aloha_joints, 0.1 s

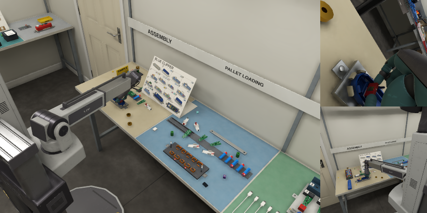R joints -6 79 246 28 -108 -168, 666 150 847, 10 34 -93, -98 20 -3, 3, tips 18 30 104, 18 65 104, 7 33 70, -8 29 64, -17 31 57. Torso joints 682. Base. Camera -373 -975 2065, 61 45 -65, 59 -81 -1
[-0.101, 1.377, 0.246, 0.489, -1.890, -2.931, 0.03, 0.018, 0.030, 0.104, 0.018, 0.065, 0.104, 0.007, 0.033, 0.070, -0.008, 0.029, 0.064, -0.017, 0.031, 0.057, 0.682, 0.000, 0.000, 0.000]

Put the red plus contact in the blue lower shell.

[-0.101, 1.371, 0.247, 0.488, -1.884, -2.934, 0.00, 0.019, 0.039, 0.100, 0.019, 0.056, 0.101, 0.007, 0.033, 0.069, -0.008, 0.029, 0.063, -0.016, 0.031, 0.058, 0.682, 0.000, 0.000, 0.000]
